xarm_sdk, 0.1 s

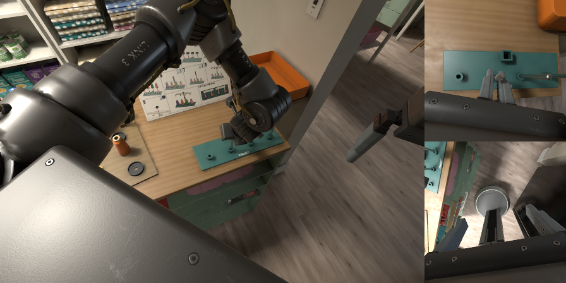R 362 -136 1269, 0 0 -100, 0 -100 0, 110. L 521 179 976, 39 31 -87, 63 -78 0, 9. Base. Head 29 54. Camera 114 36 1526, 51 29 -81, 49 -87 0
right.set_servo_cartesian([362.2, -136.1, 1268.9, -179.9, 0.0, 0.0])
right.set_gripper_position(850)
left.set_servo_cartesian([521.3, 179.4, 976.1, 179.9, -30.0, 38.9])
left.set_gripper_position(68)
base.move(0.0, 0.0, 0.0)
head.move(29.3, 54.2)

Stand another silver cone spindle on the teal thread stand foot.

right.set_servo_cartesian([362.0, -136.1, 1269.0, -179.9, -0.1, 0.0])
left.set_servo_cartesian([521.1, 179.2, 970.1, 179.9, -30.1, 38.8])
left.set_gripper_position(0)
base.move(0.2, 0.0, 0.0)
